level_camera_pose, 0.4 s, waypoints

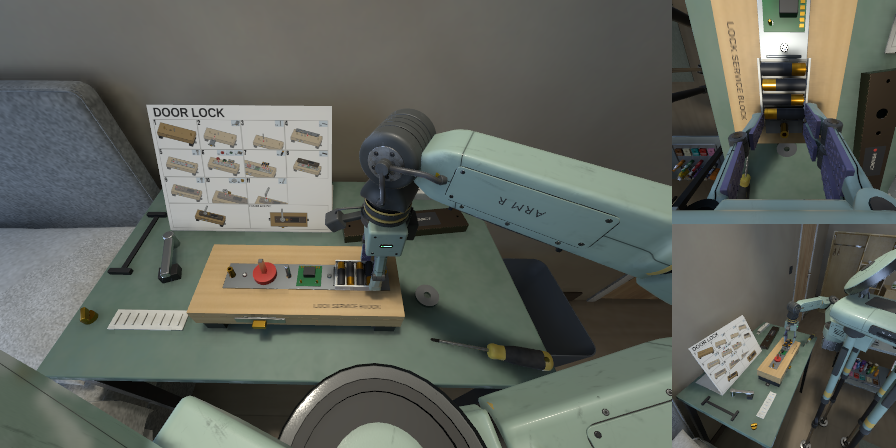R 70 412 264, 0 100 0, 2 0 100, 50. Base. Head 22 48. Camera 533, 0 74 67, 100 0 0
R517603316500600500502500600050 B500500500 E500500

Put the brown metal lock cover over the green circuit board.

R517603316500600500503500600064 E499500
